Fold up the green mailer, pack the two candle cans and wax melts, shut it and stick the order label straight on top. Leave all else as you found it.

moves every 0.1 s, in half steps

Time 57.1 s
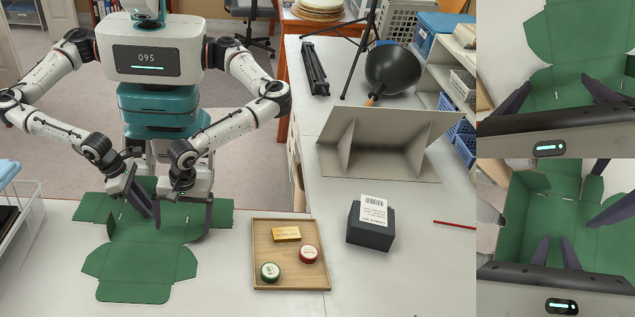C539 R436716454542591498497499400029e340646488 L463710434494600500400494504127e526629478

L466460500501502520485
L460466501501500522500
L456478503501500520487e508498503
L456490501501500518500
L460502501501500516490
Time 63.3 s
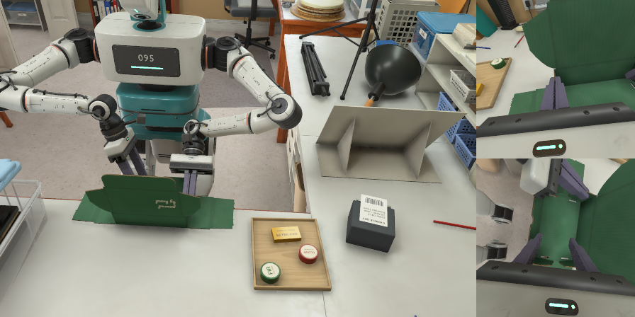C539 R429700466531593479495480402070e334634489 L466706444496548413400500504002e534642484

R448480539506506532540
R451492523504506532536
R453500513500506532500
R456506505498504530500
R472520500499502520500
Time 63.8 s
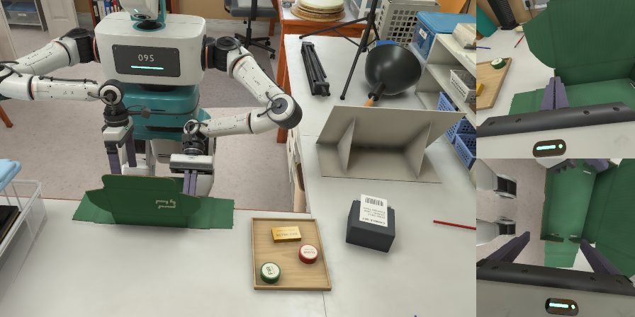C539 R416698473502598479496479402128e339626485 L466706444496548413400500504002e534642484

R490532495
R497526478502502502500
R499512460504500500500
R499502452506500500500
R499498456508500499500
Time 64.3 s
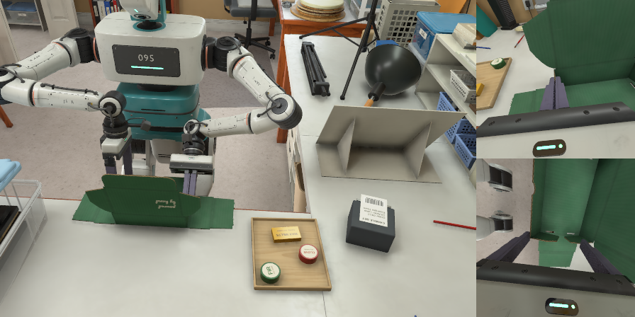C539 R414703465499598482495482402128e341628485 L466706444496548413400500504002e534642484

R500498472
hold
hold
hold
hold
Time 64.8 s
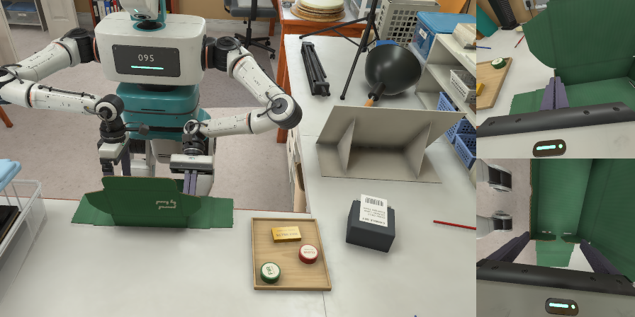C539 R414702462499599484496484401128e341628485 L466706444496548412400500504002e534643484

hold
hold
R500502500
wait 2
R500500500
R500502500500500500496
R500506500502500500500
R500512498504500500500 L500504500500500500526
hold
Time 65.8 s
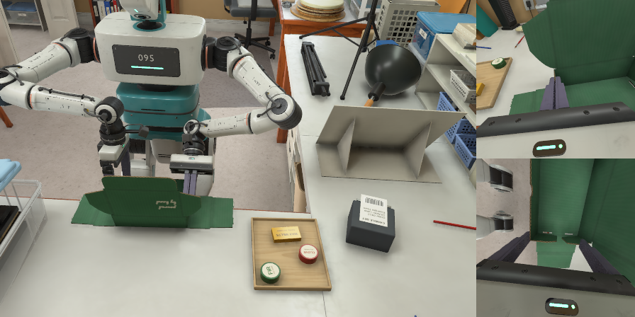C539 R414704462499599486495486401124e341629485 L466706444497548412400500504002e534643484

hold
hold
hold
hold
R500504502502500500488 L498500502502500500500
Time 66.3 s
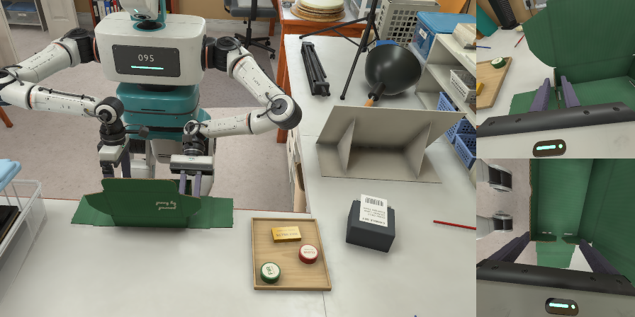C539 R414704462499599485495485401125e341629485 L466707444497548413400500504028e534643484

R500506504506500500500 L501508508508500499500
R500510506510500499485 L501516514514502499500
R501514510510500499500 L501518516516502499500
R499516510 L501518518516500499500
R499516508506500500500 L501520520518500499500
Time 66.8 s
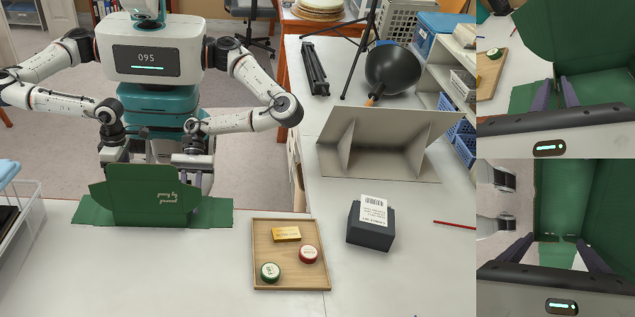C539 R415705463500599489495489401109e341630485 L466711449496559420400500505028e535642485

L501520518516500499500
L501512510510500499500
hold
hold
R498512496504500500491 L500502500500496500500
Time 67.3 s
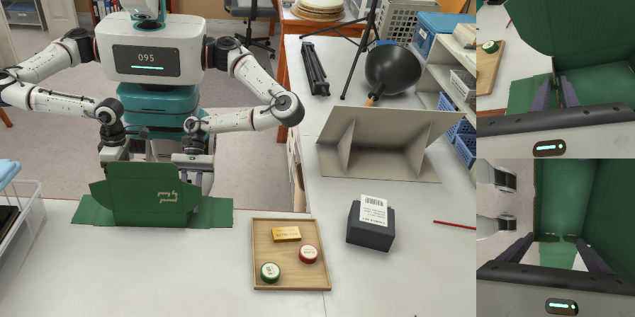C539 R415705463500599489495489401109e341630485 L466713451497564423400500504028e536641486

R497512492 L498502500500492500500e485504489
L498500500e487500491
Re500498500
R498510502
hold
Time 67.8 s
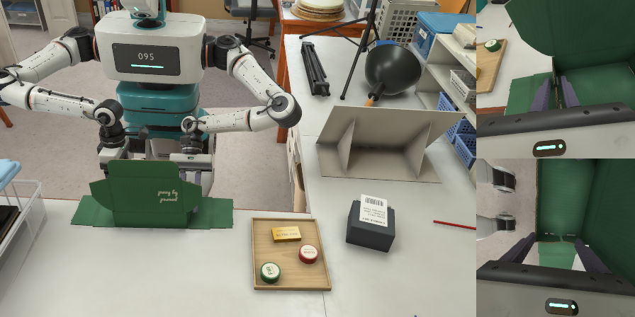C539 R414705462500599489495489401101e341629485 L466713451499564423400500501028e534641484

hold
L500502500500500500472
hold
hold
L500500498
hold
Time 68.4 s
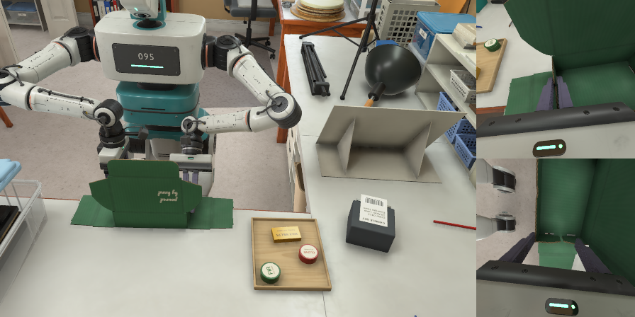C539 R414705462500599489495489401101e341629485 L466713451499564423400500501003e534642484

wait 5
L502500500
hold
hold
R496496498506496502512
R494482494504492502510
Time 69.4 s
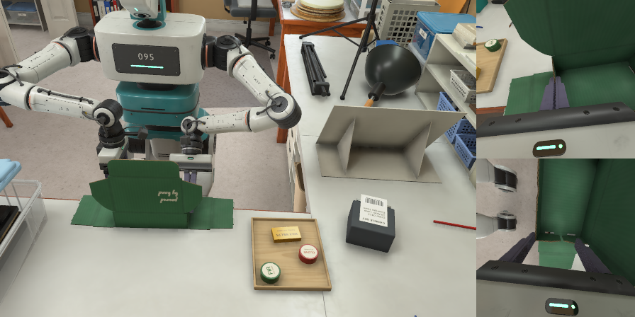C539 R414704462499600491498491400100e342629485 L466713451500564423400500501002e534642484

R498466494
R498460500498500498500
R491474509499512492487
R483490511503524486479
R479500511505530484500 L498500502500502502500
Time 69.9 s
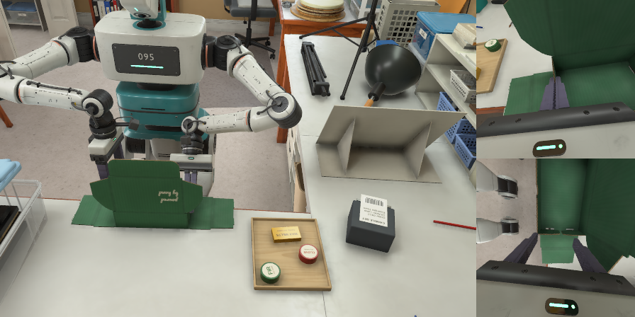C539 R412698463504599490489491401090e336627487 L466713451499564423400501501002e534641484

R481502513503532484489 L498500506500504502500
R481500515503530482500 L499500508500506500500
R479500513503530482490 L498500506500506500500
R479500511505530484500
R481500511505530484489
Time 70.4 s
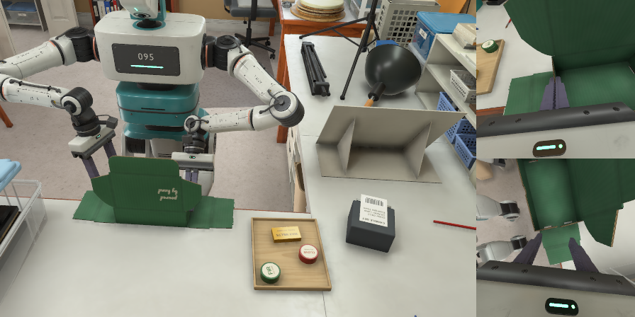C539 R406697466519598490457499410059e323630496 L466713452496564423400500505002e536641485

R479500511503530484500
R479500511503528484490
R479500511505528482500
R479502511507528482490e461504547
R479504511511528483500
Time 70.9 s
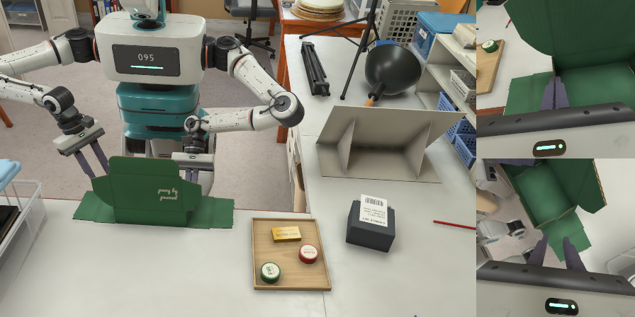C539 R400698470532594487435512425038e311633508 L466713452496564423400500505002e536641485

R477508512515526483491
R477510512515526483500
R477512512515526483490
R477510512515526483500
R477510510515526485491
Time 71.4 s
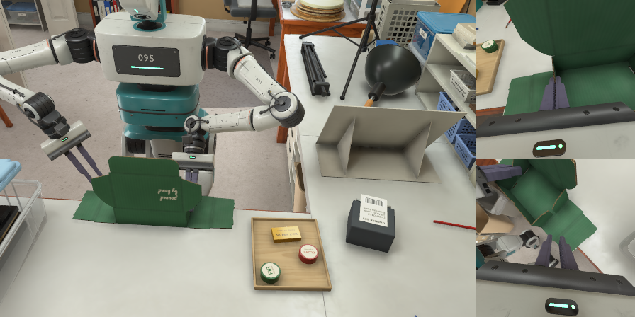C539 R393700473544589491422533447010e303635521 L466713452496564423400500505002e536641485

R477510510515526485500
R477508510515526483491
R477508512515526483500
R477510510517526483500
R472520506519524483500
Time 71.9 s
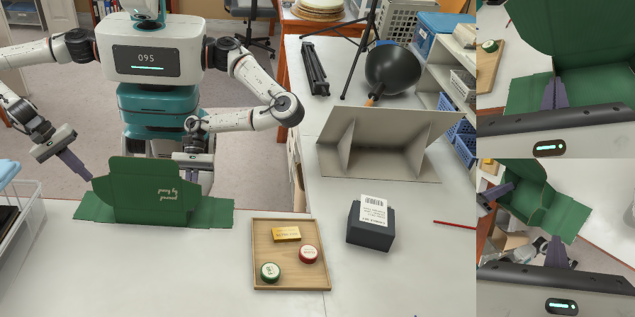C539 R387703475556583492419552473000e298636533 L466713452496564423400500505002e536641485

R470528502519520485500
R468530500521518485500
R468530500521518485500
R468530500521520485500
R472530500519518485500
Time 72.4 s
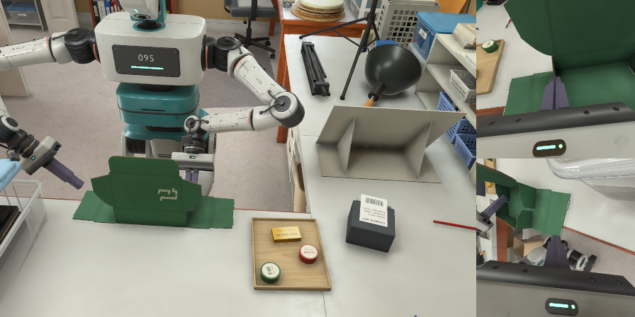C539 R378711475567574496426567500000e297637539 L466713452496564423400500505002e536641485

R488538501511510487500
R504546500503504490500
R512548499499500490500
R512544499499500490500
R506528500
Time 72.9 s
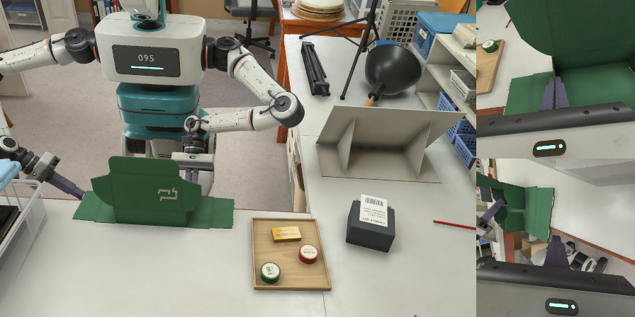C539 R379723475574567496433574504000e298643537 L466713452496564423400500505002e536641485

hold
R500500500498500500500
hold
hold
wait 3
R500498500
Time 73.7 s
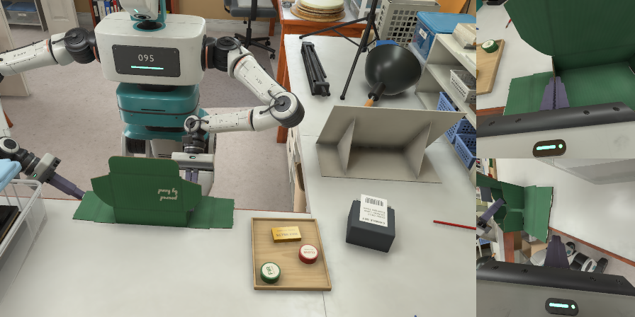C539 R379723475574567496433574504000e298643537 L466713452496564423400500505002e536641485

hold
hold
hold
R518502499e503498488
R534500498
R532484498
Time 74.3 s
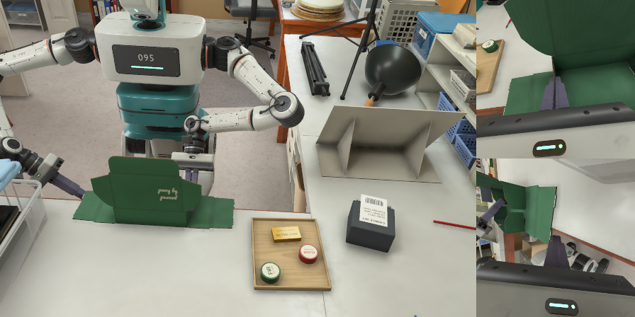C539 R383723475574567496433574504000e299643535 L466713452496564423400500505002e536641485

R522466497
R517456485
R512452475500500500510
R514450469500500504500
R516450471501500508532 L498500502
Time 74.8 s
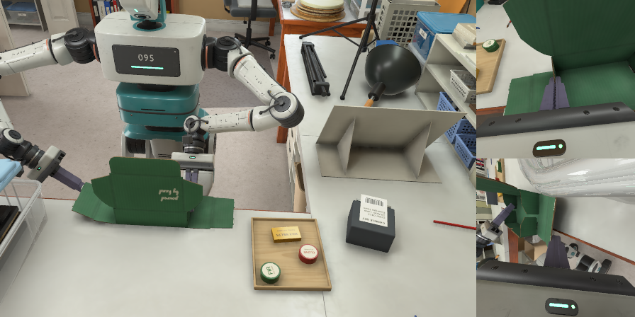C539 R387712470573568496432573504000e299641533 L466713452497564423400500504002e536642485

R519454483501500514500
R522460493501500520540
R526466498502500526540
R530470498502500528540e521472447
R540474497502500526540
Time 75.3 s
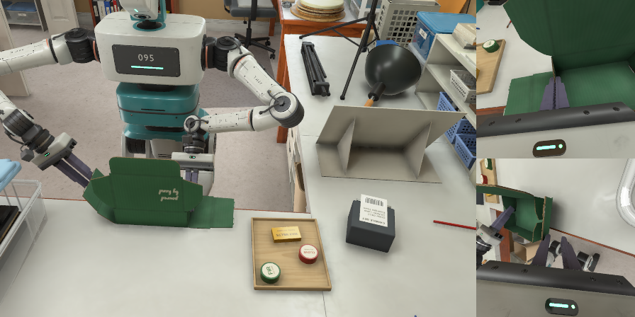C539 R393701468558581497419558505038e302635523 L466713452497564423400500505002e536642485

R548478497501500520528
R558488496501500510500
R566496496500500502496
R564506496500500500500
R556514496500500500481
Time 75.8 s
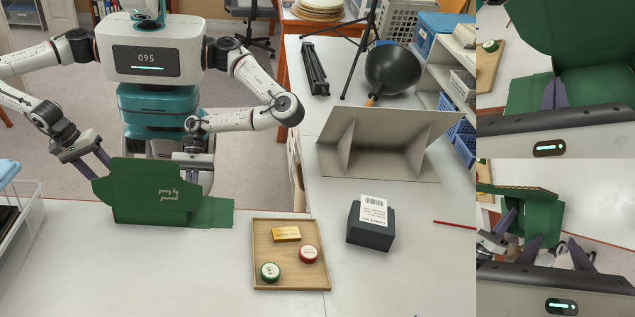C539 R409699467549587497413550505063e311634508 L466713452496564423400500505002e536641486

R550522497500500496500
R542526497500500498500
R530518498501500512500e536490462
R516514501502500526500
R506510500502500534500
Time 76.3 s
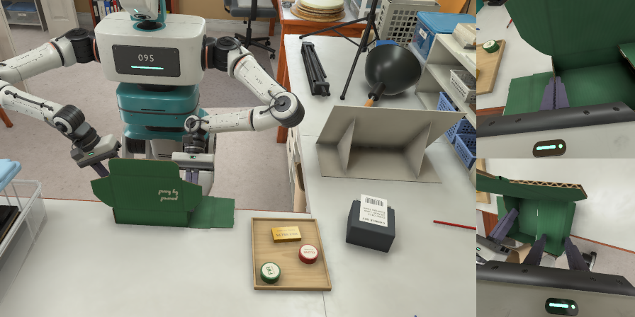C539 R418703466542591498409542505047e321633497 L466713452496564423400500505002e536642485

R502510500502500536500
R500512500502500534497
R500514500502500532500
R500516500502500532500
R500518500502500530500
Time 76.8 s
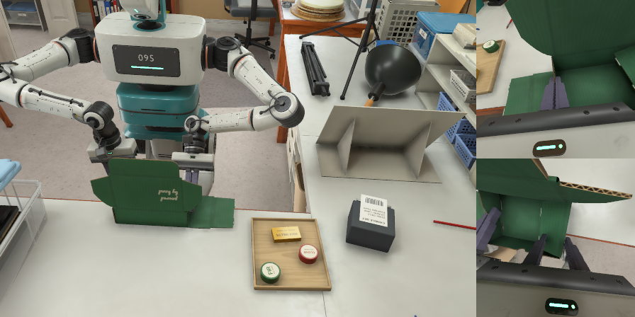C539 R419706466512599499401512506047e339627486 L466713452496564423400500505002e536642485

R498528500502500524500 L498500500
R502540500501500514494
R502548502
R504546502500500498490
R500538502496500496490
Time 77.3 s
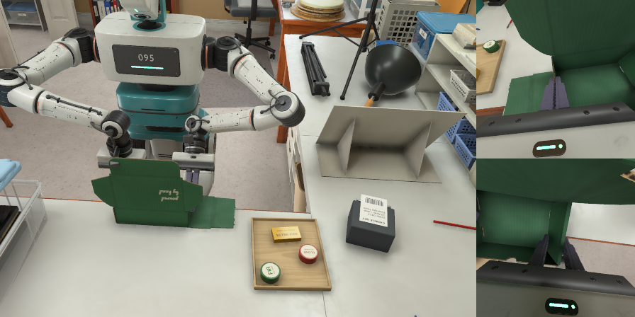C539 R418713466499600500400499506032e347629482 L467713452496563423400500506002e537641486

R502522502492500499490e498500500
R498514502490500499490
R492510503488500499490
R488506505488500499490
R492504505488500499490
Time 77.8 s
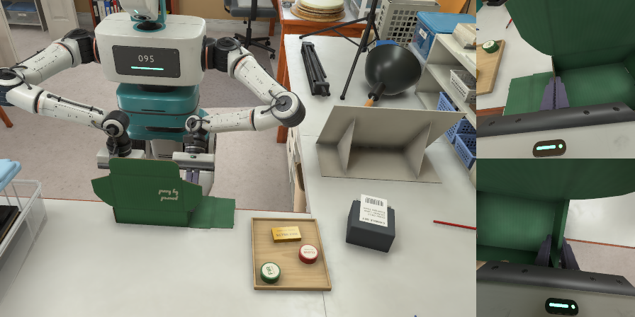C539 R416716466499599489400500506021e345628483 L467713452495564423400500506002e537642486

R492504503492500501490
R496502502498500500493
R498502502502498500494
R502502502502498498495
hold
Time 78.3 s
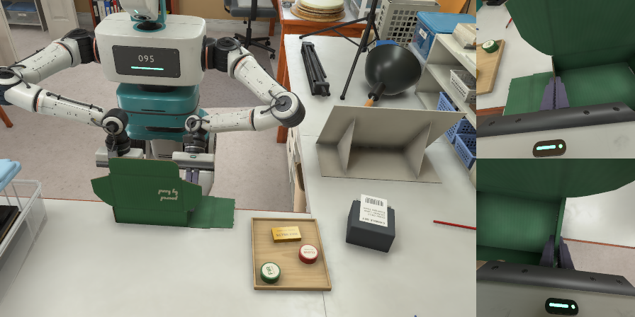C539 R415716466499599486400500506009e344628484 L466713453496564423400500506002e537642486

hold
L498500498502500500520
hold
hold
hold
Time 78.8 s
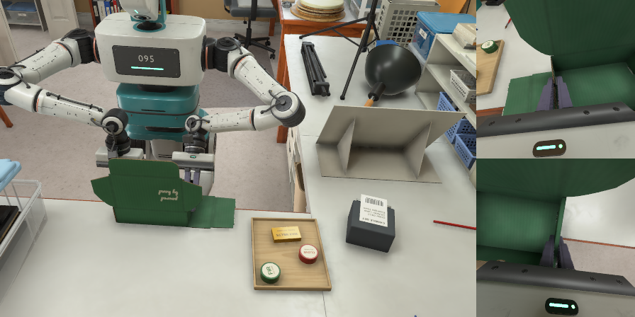C539 R415716467499599486400500506009e344628484 L466713452495564423400500506021e537641486

hold
R498502502502500500500 L500500498500498500500
L502492500508498499500
L504476504522500499500
L505464508530502498500e523434509
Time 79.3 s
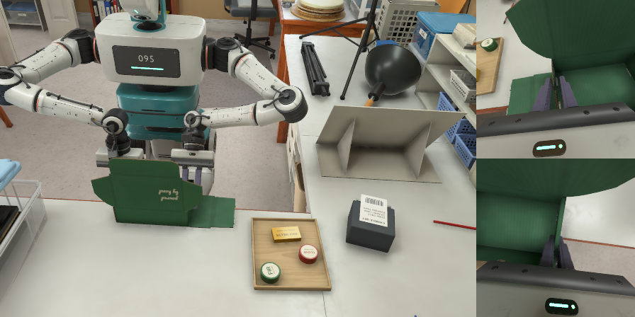C539 R415716467499599486400500505009e344628484 L467710453496570429400500506022e538637486

L503460510534502498500
L503462510534500498497
L503462512534500498497
R500502500 L493468512534500502500
L475478510531502510497
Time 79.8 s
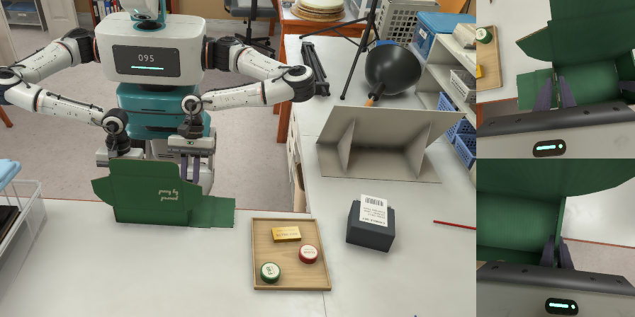C539 R415716467499599486400500506009e344627484 L465699456495590456400497507016e542622489

L460486505527504516491
L454492501525504520500
L450494499524504525497e498496500
L450492499524504525500e498502498
L450490497524504525495e498510496
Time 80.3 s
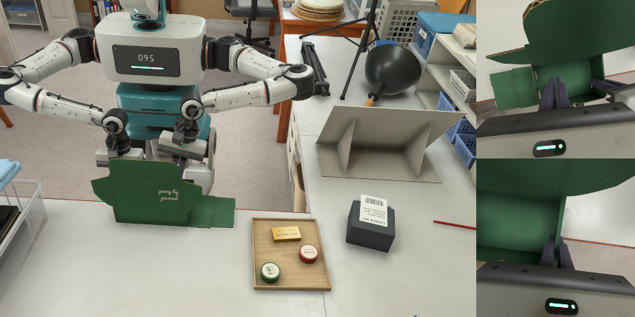C539 R415716467499599486400500506009e344627484 L452696456474594479403475507000e542621489

L448492499524504525500
L440494498522506523500
L426498495517506519500
L415502493515506519500
L414504496515506517500
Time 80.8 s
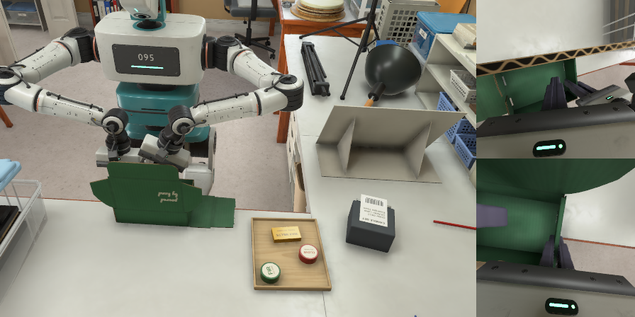C539 R415716467499599486400500506009e344627484 L433696455456590498410456506000e534626483

L418504495513506517500e448518469
L420504495511506515500e452520475
L432508496509504511500e455522479
L446516499
L466524500
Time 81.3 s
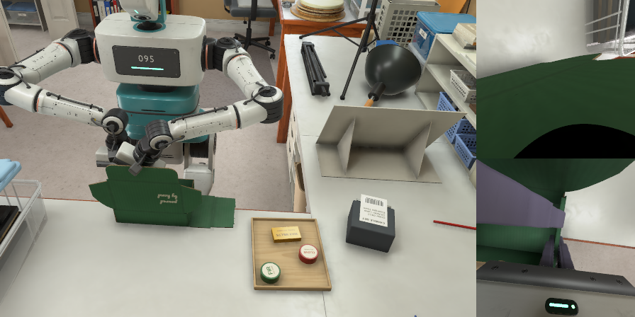C539 R415716467499599486400500506009e344628484 L414699454448585507415447505000e520632476

L486528501
L498528500
L502532500
L502536500
L504536500
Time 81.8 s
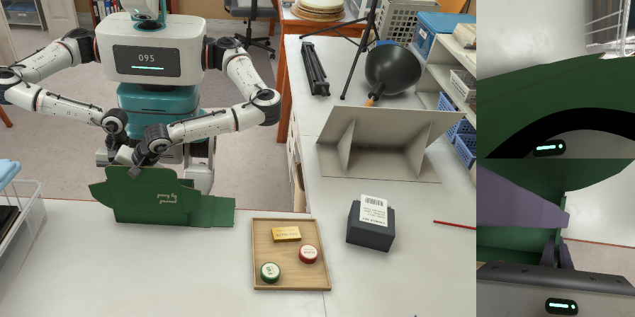C539 R415716467500599485400500506009e343628484 L413701454446584506416446506000e519634476

L504536500502500496500
hold
hold
R500502500502500502510
hold
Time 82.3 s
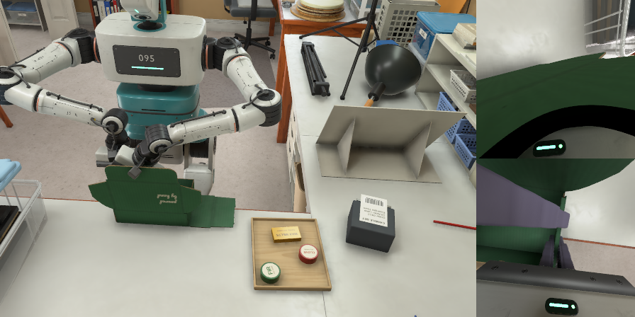C539 R415716467499599485400500506009e343628484 L413701454445584506417445505000e519635476

hold
hold
hold
L508534499
L508538499
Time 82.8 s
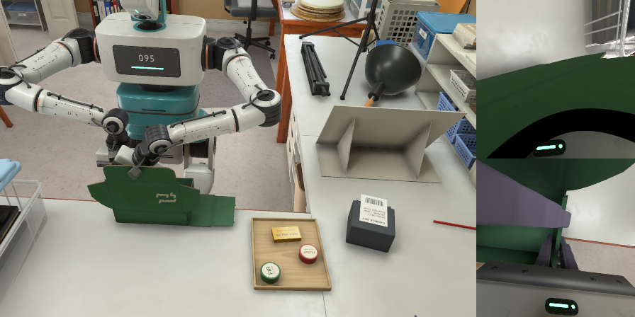C539 R415716467499599486400500506019e344628484 L413701454445583506417445505000e519635476

L508542499
L508546499
hold
hold
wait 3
R498504494
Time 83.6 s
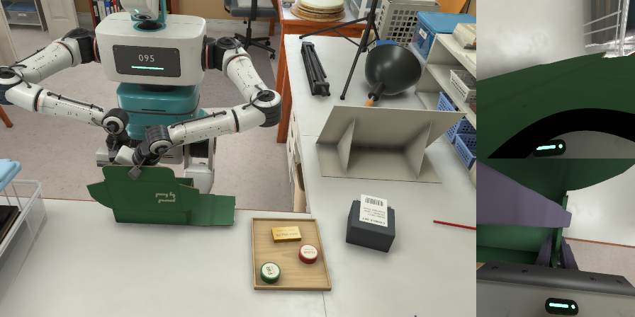C539 R415716467499599486400500506019e344628484 L412701454444583506417444506000e520635476

hold
hold
hold
R498504496500500500481
hold
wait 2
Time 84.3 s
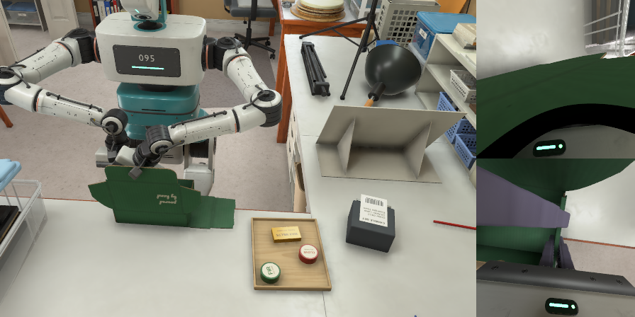C539 R415716467500599486400501506009e343628484 L413701454444583505417444506000e520635476

hold
hold
hold
hold
R500502498500500500510
hold
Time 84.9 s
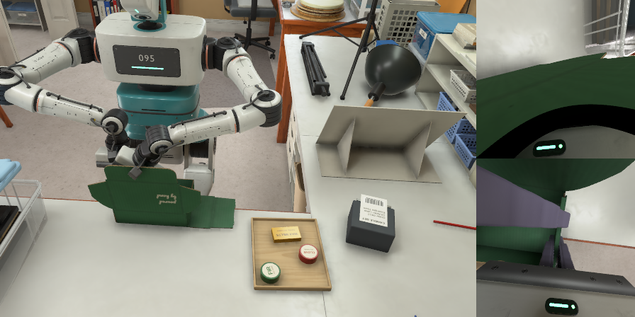C539 R415716467499599486400500506009e343628484 L413701454445583505417444506000e520635476

hold
hold
hold
L508544501
hold
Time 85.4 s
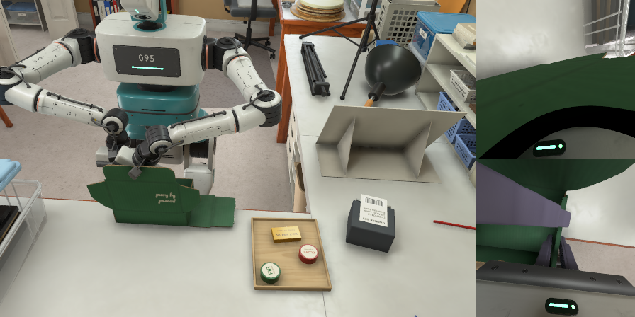C539 R415716467499599485400500506019e344628484 L412701454444583505417444506000e520635476

hold
hold
hold
hold
hold
